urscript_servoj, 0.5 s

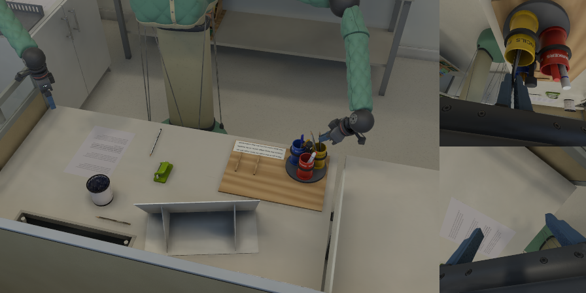R joints 72 77 -95 124 -107 73 -79, 563 -423 221, 0 0 -100, -78 -63 0, 110. L joints 54 78 -79 72 123 -88 49, 585 741 171, -27 -57 -77, 90 -43 0, 6. Torso joints 837. Base. Camera 1947 600 1519, -67 -14 -72, -17 98 -3
servoj([1.2562, 1.3463, -1.6645, 2.1593, -1.8649, 1.2746, -1.3863]) # right
rq_move(0) # right
servoj([0.9365, 1.3628, -1.3809, 1.2529, 2.1472, -1.5378, 0.8556]) # left
rq_move(240) # left
set_torso([0.837])
set_base([0.000, 0.000, 0.0000])

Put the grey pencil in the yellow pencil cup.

servoj([0.9270, 1.3532, -1.3818, 1.2361, 2.1472, -1.5321, 0.8433]) # left
rq_move(205) # left
set_base([0.000, 0.000, -0.0004])
